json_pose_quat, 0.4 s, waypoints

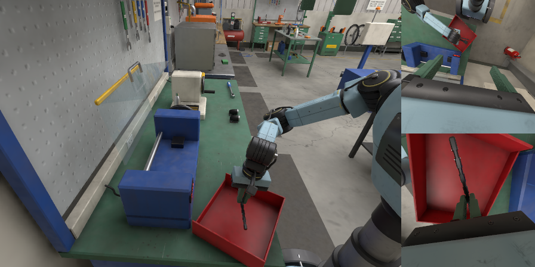R 391 -108 109, 12 1 -99, 99 1 12, 9. L 356 -18 671, 0 0 -100, 0 100 0, 110. Camera 519 355 673, 3 -83 -55, -100 -6 2
{"right": {"position": [0.391, -0.108, 0.109], "rotation": [0.038, 0.703, 0.709, 0.048], "gripper": 0.009}, "left": {"position": [0.356, -0.018, 0.671], "rotation": [0.000, 0.000, 1.000, -0.001], "gripper": 0.110}}

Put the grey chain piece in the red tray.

{"right": {"position": [0.384, -0.093, 0.039], "rotation": [0.036, 0.703, 0.709, 0.047], "gripper": 0.000}}
